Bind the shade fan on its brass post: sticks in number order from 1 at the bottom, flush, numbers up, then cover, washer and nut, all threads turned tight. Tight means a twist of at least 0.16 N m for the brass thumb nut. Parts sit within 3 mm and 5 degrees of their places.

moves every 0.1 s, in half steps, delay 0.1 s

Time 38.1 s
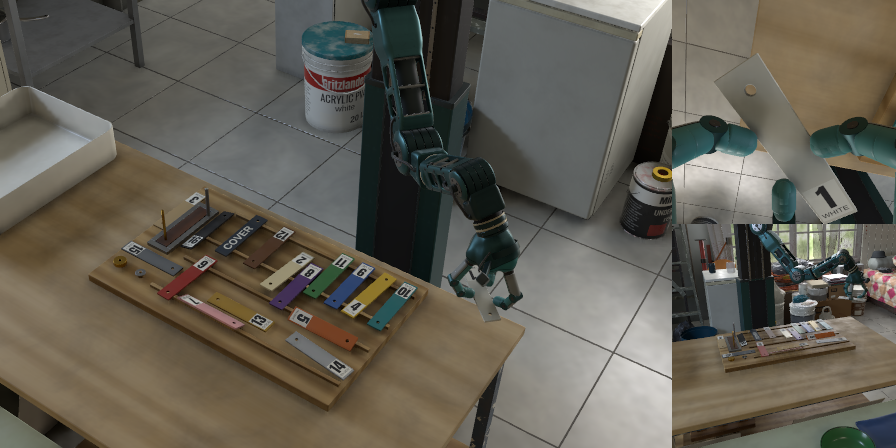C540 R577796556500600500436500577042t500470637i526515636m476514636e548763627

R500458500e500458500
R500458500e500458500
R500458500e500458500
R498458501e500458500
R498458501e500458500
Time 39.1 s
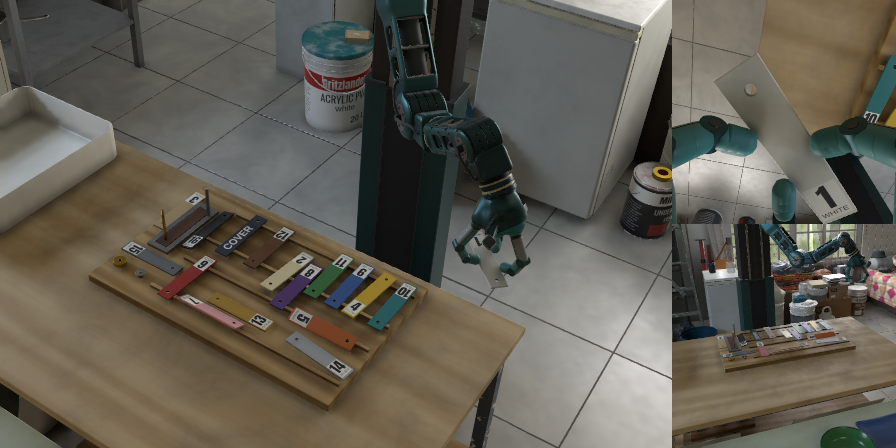C540 R577776556500600500436500577042t500470637i526515636m476514636e547743628

hold
hold
hold
R480502509500502500500
R457506522500506500500
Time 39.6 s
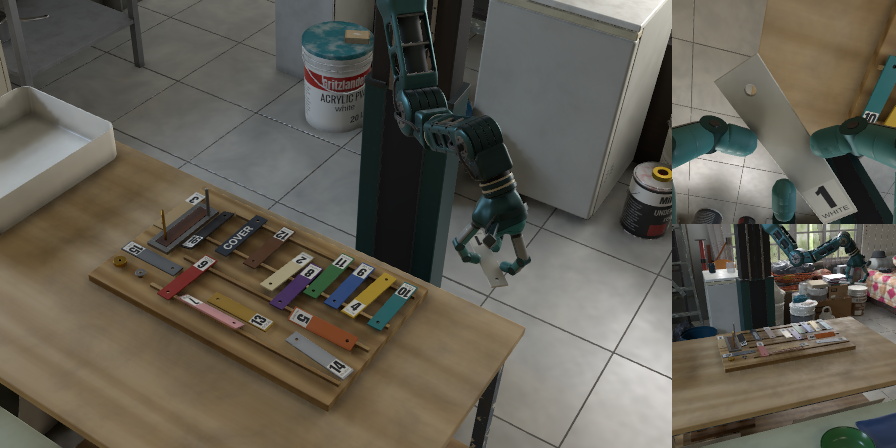C540 R577776556500600500436500577042t500470637i526515636m476514636e547744628

R430512535500510500500
R415514540500514500500
R404516546501514502500
R402516547501514502500
R401518550500514500500
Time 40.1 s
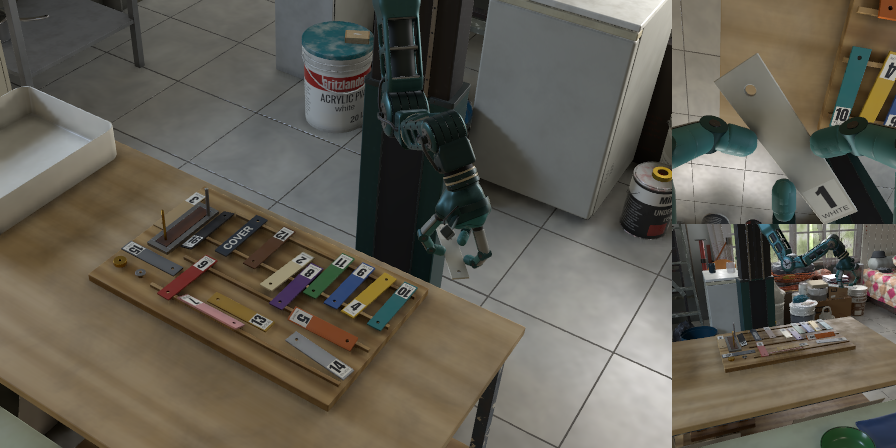C540 R557780566500600500444500583042t500470637i526515636m476514636e537752640

R401518550502516499500
R400518548503516501500
R400518548501514502500
R400518548501514502500
R400518548501516502500
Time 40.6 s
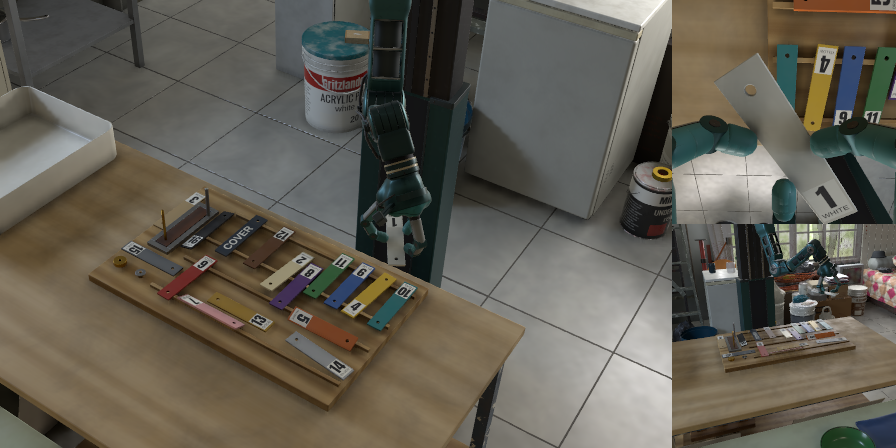C540 R531784578500600500455500589042t500470637i526515636m476514636e528758653

R402518547501516502500
R403518549502514499500
R402518547502514499500
R400518548501514502500
R400518548501514502500
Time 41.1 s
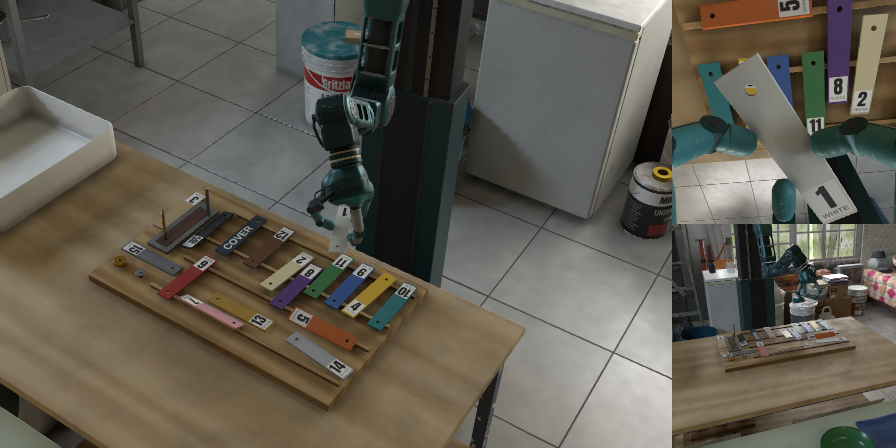C540 R506789591501600500468500595042t500470637i526515636m476514636e524760662

R401518550501516502500
R400518548501516502500
R400518548501514502500
R400518548501514502500
R400518548500516500500
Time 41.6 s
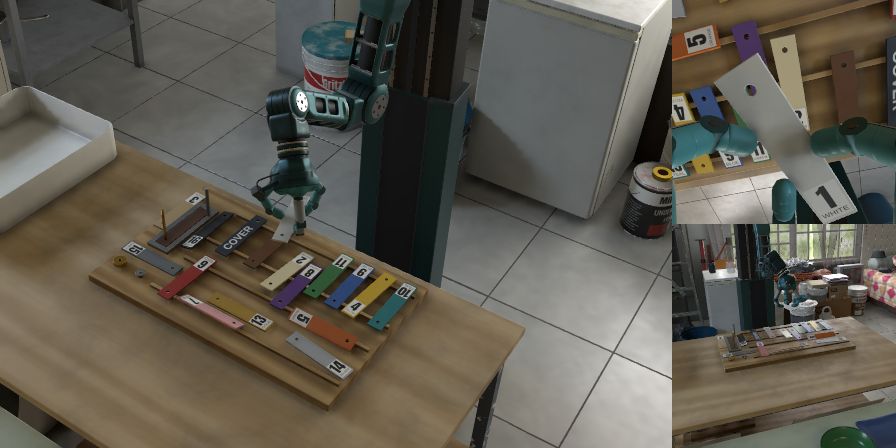C540 R480794603500600500480500598042t500470637i526515636m476514636e518760666

R400518548500516500500
R400516548501514502500
R402516547501514502500
R400516548501514502500
R401518550503516501500
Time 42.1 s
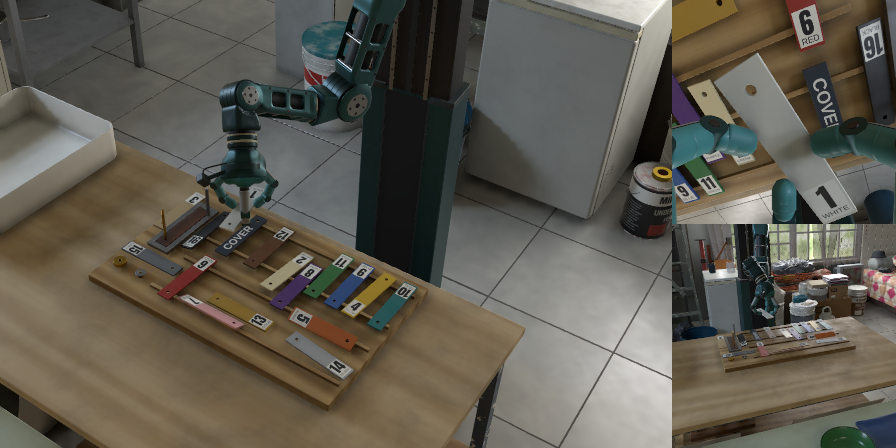C540 R455798616501600499493501600042t500470637i526515636m476514636e507757666

R403518549503514501500
R408518545501512502500
R415516540499508503500
R433514532
R451510524501502502500
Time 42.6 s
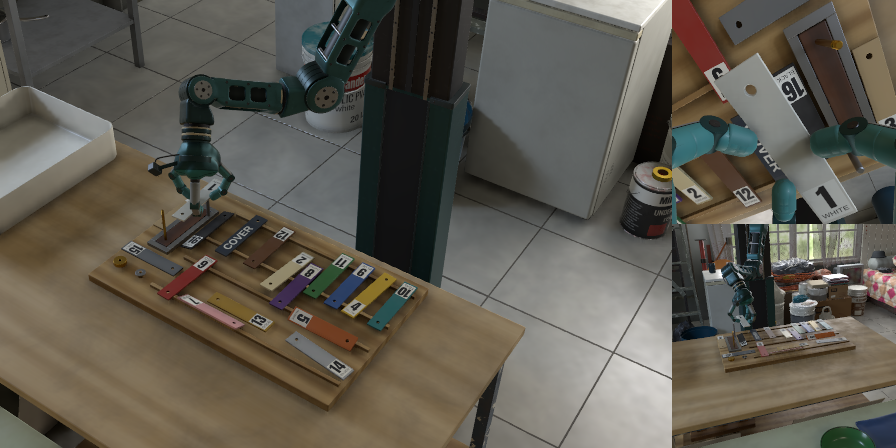C540 R431803628500600500504500600042t500470637i526515636m476514636e493752667

R475506513
hold
hold
hold
R492504513500502500500
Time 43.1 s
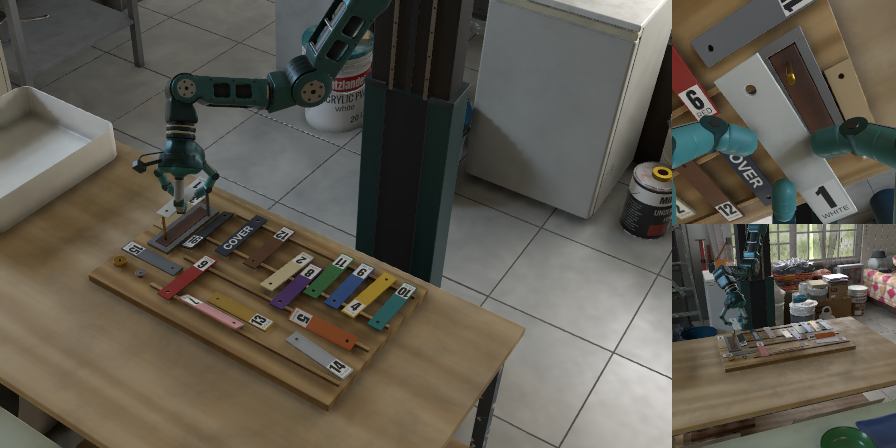C540 R427804630500600500504500600042t500470637i526515636m476514636e491751667

R483508525499504498500
R482508527
R488506519500502500500
R495506510
R499506503
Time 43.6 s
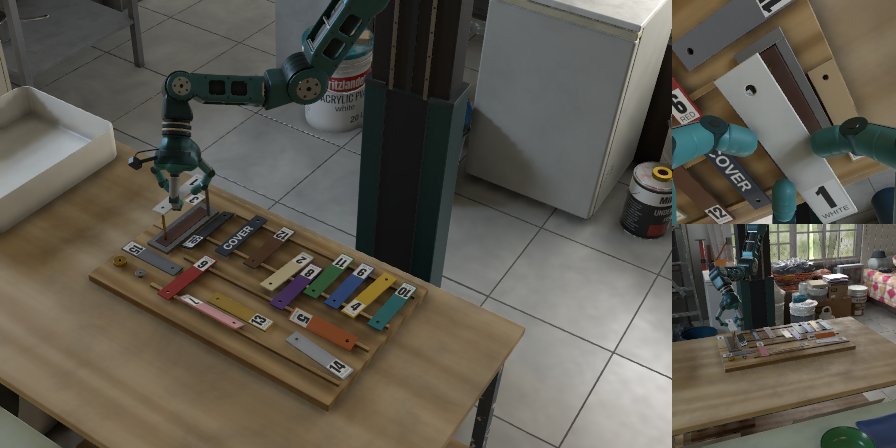C540 R423806635500600500506500600042t500470637i526515636m476514636e489750669

R500512500
R500516500
R500512500
hold
hold
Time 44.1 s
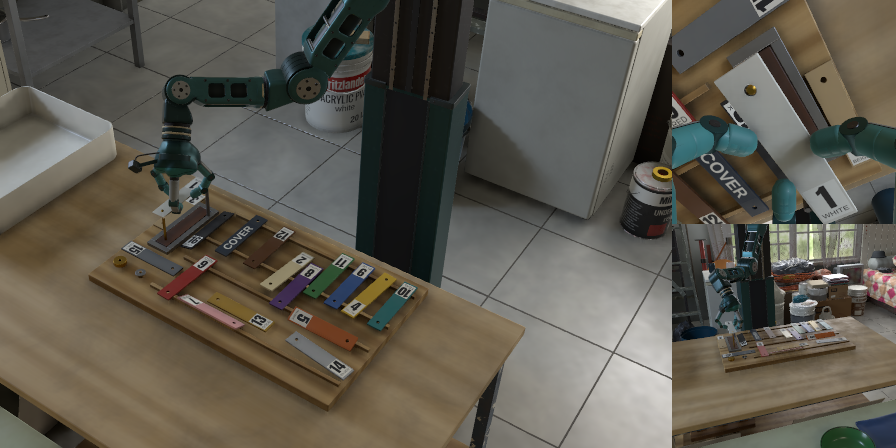C540 R423808635500600500506500600042t500470637i526515636m476514636e488750669

hold
R502528499
R502556499
R500572500
R498568501
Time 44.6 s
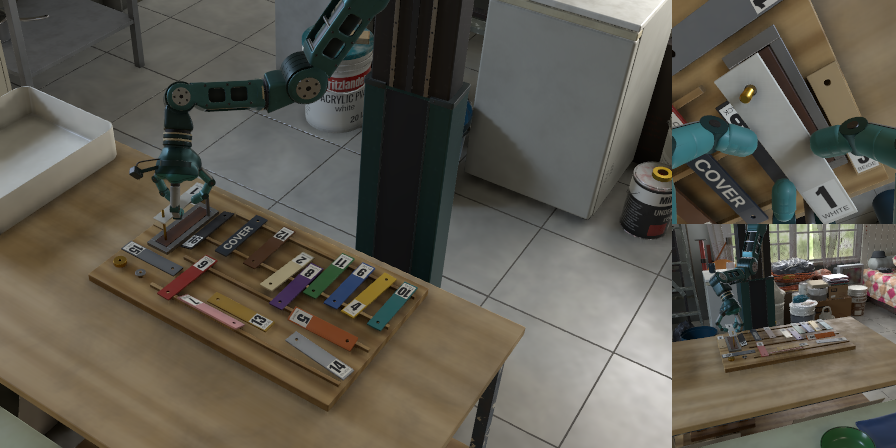C540 R424816635500600500506500600042t500470637i526515636m476514636e488749668

R500558500500502500500
R502544499500504500500m503498499
R502528499t500499500i497498499m501499500
R502514499t500498500i501500501m497502501
Rt500497500i503502502m495503502
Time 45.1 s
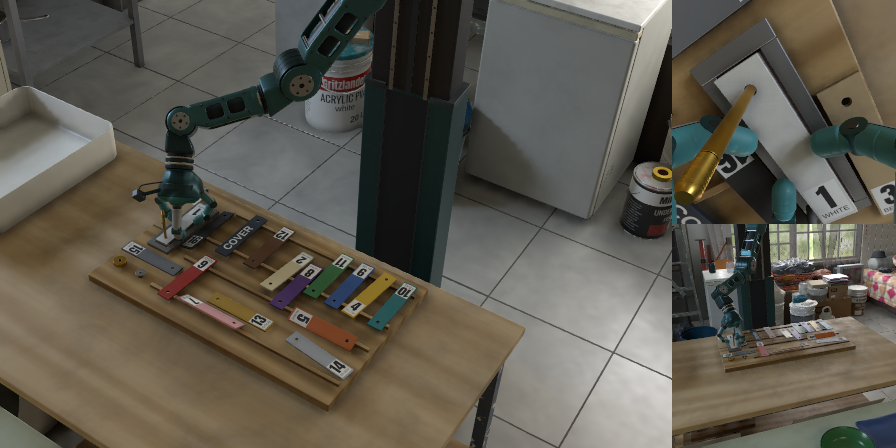C540 R424828635501600500508500600042t500470637i526515636m476514636e485747668

Rt500497501i504502502m494503502
Ri504502502
Rt500499501m499501501
R500498500
R498480501
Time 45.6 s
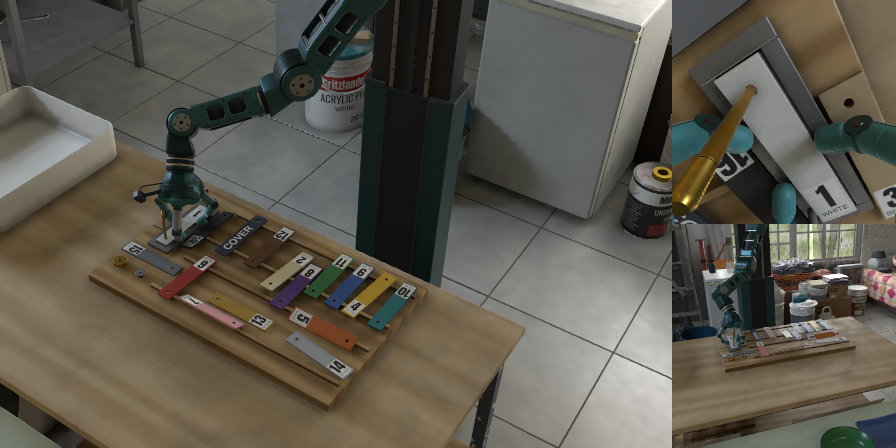C540 R424828635500600500508500600051t500466638i529517638m471517638e485748668

R498460501i502501501
R500434500i500500501
R502416499500500500500i499500500
R502400499
R507398495500496500500t500498503i502501503m497502504
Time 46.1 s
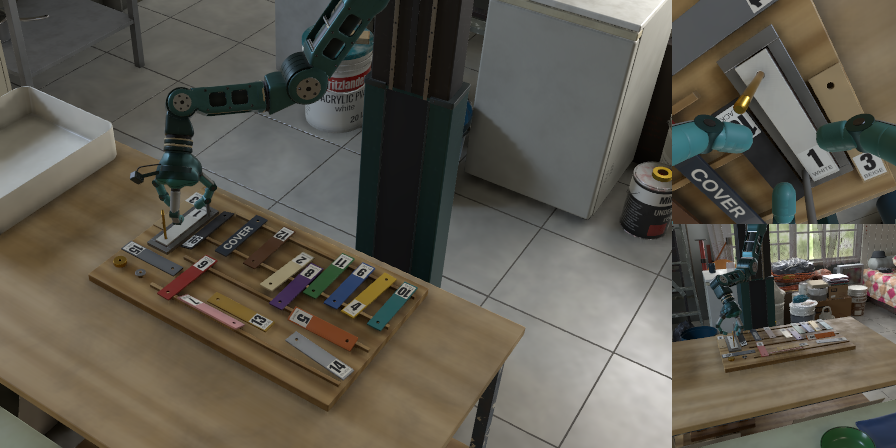C540 R424810635500600500508500600051t500466638i530517639m471517639e489750669

R528424484500484500500t500493510i507504511m493504511
R551456471501472497500t500487513i511506512m489506512
R567488462501466497500t500486510i512507509m488507509
R572506458499464498500
R575514459499462498500
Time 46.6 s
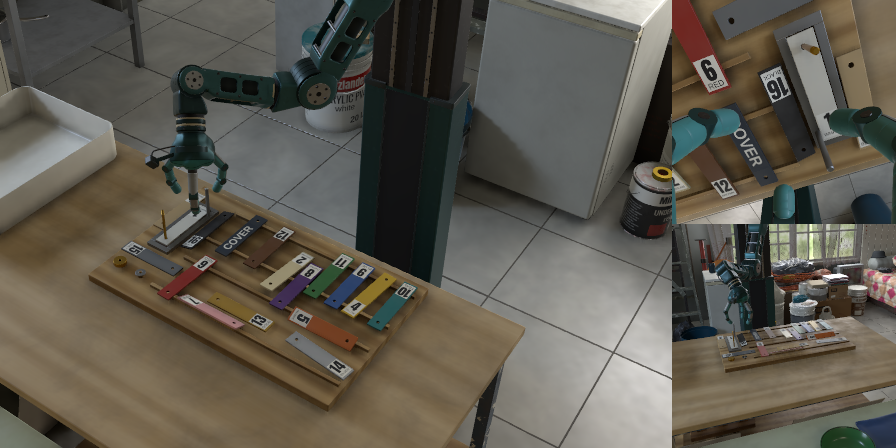C540 R436800628500600500485500599084t500450653i544525652m456525652e495753667

R573514460500462500500
R571514460500462500500t500499500
R571516460499462498500
R573516460499462498500
R573514460500462500500
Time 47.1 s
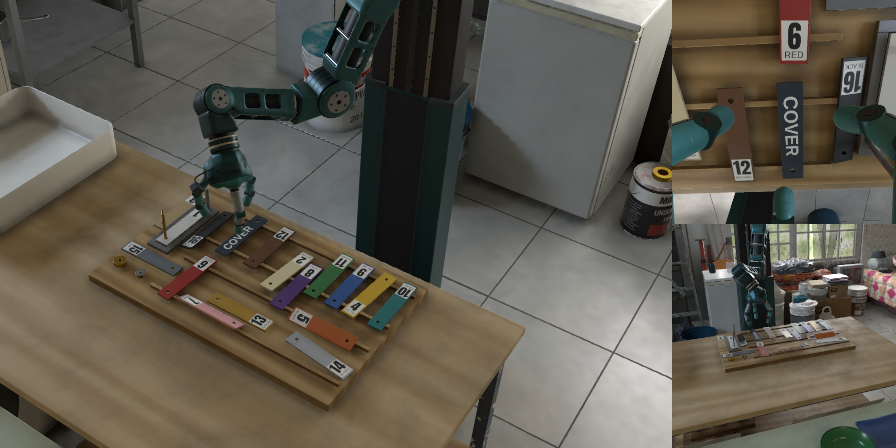C540 R455804617500600500453500588086t500449653i545526653m455526653e504756664

R573514462500462500500
R571514460499462498500
R571514460499462498500
R571518460499462498500
R566530464499466498500
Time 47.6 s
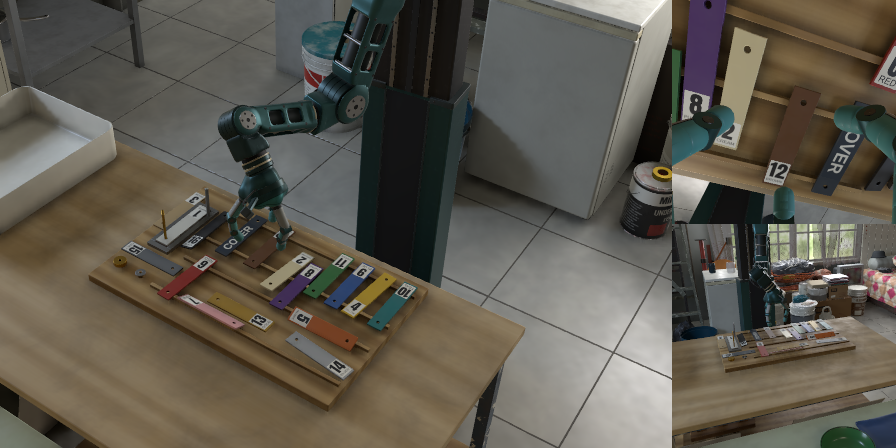C540 R475809606500600500424500565087t500449653i545526653m455526653e510757661

R557542469499470498500
R537548479500480500500
R518544490
R504526499500498500500
R500510500
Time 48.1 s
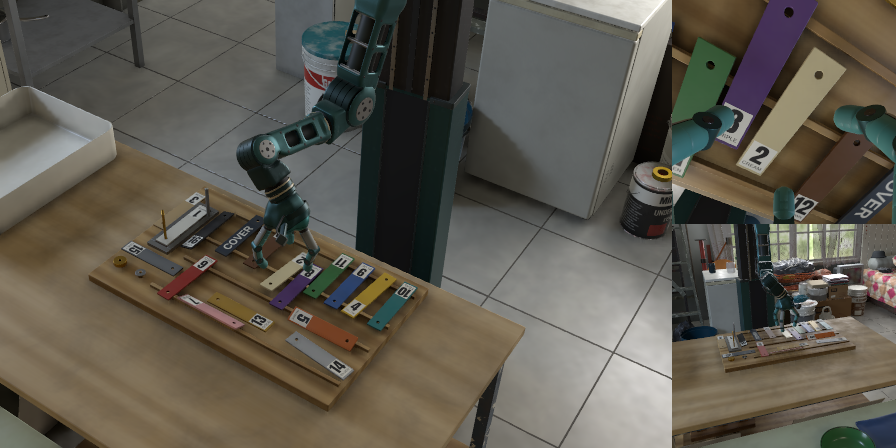C540 R482818602500600501417499556087t500449653i545526653m455526653e513758659

hold
R500500500
R497498503501500502500
R476496517508504510500
R457498530513508519500
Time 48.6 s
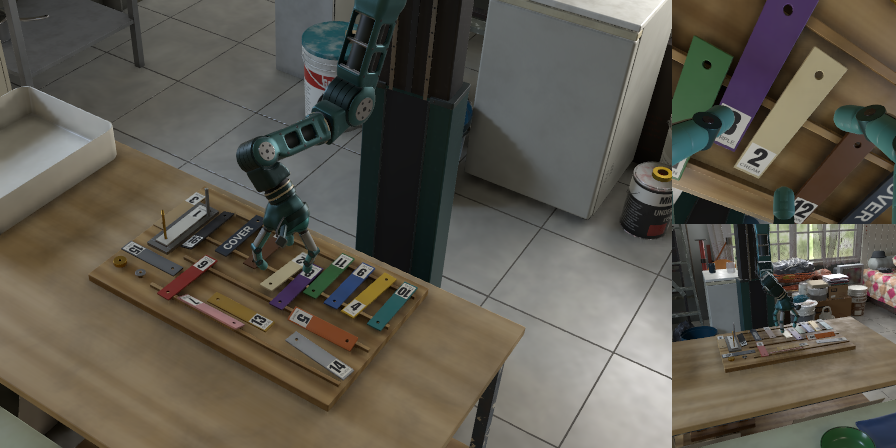C540 R480818603497600502417496556087t500449653i545526653m455526653e513758660

R464506525510506516500
R485518512
R499520503
R500518500
R499514498
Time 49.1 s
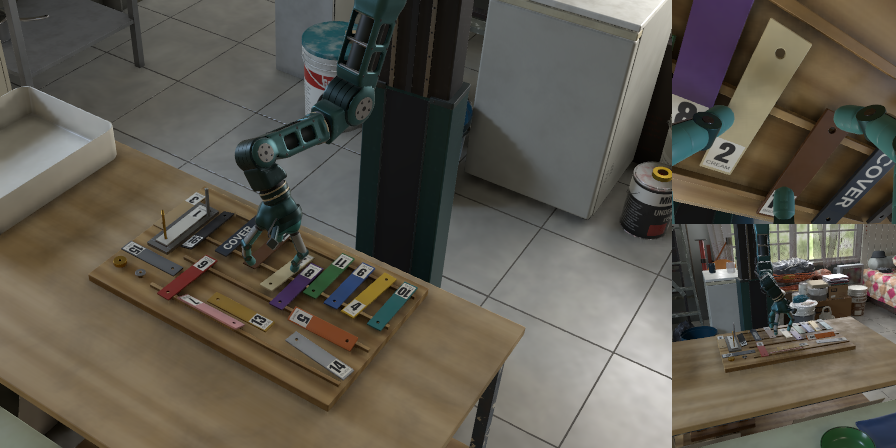C540 R475821607491599507419488558087t500449653i545526653m455526653e513758660

R500510500
R497504503
R492502507
R490500508
R489500506t500500499
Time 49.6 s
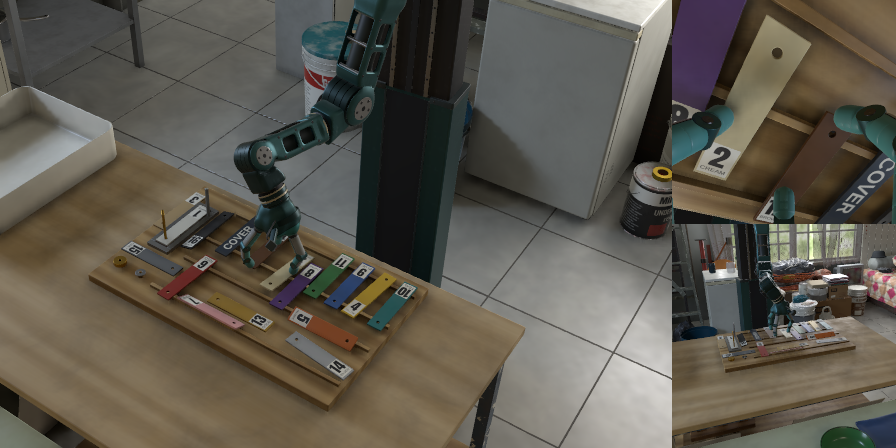C540 R474822608491599507419489558087t500448653i545526653m455526653e512758660

R487500507
R488500508
R490500508
R490500508
R493494505
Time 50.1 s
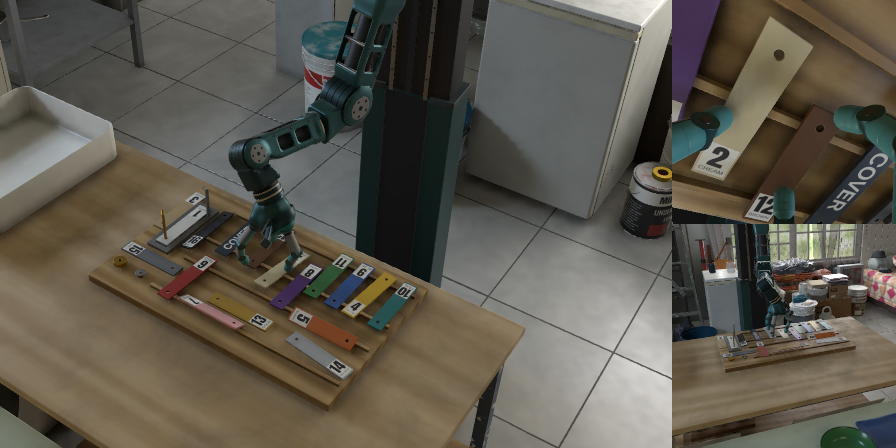C540 R471822610491599507419488558087t500448652i545526653m455526653e511757660

R496488501
R499478498
R502472499
R502480499
R500492500
